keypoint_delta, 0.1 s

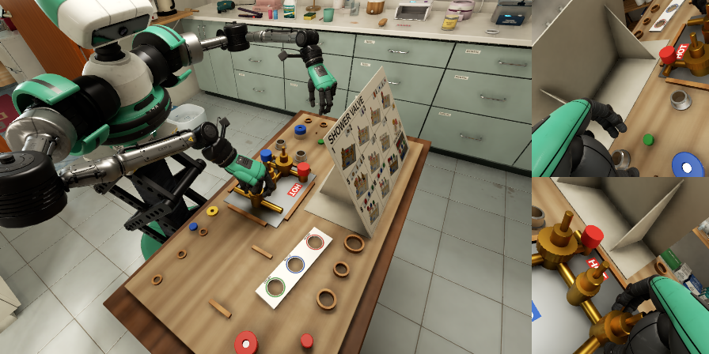R -72 531 501, 0 100 1, 98 0 -18, 36, tips 13 20 124, 24 71 125, 6 71 125, -10 41 57, -22 41 51. L 144 460 816, 0 100 0, -42 0 91, 47, tips 15 -15 124, 23 -77 125, 6 -78 125, -10 -40 66, -21 -39 59. Base. Camera 604, -6 69 72, 100 8 0

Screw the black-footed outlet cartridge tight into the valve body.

R500499501524501514480500485t503520495i498489497m500489496r500500500l500500500 L500500500t500500500i500500500m500500500r500500500l500500500 B500500500
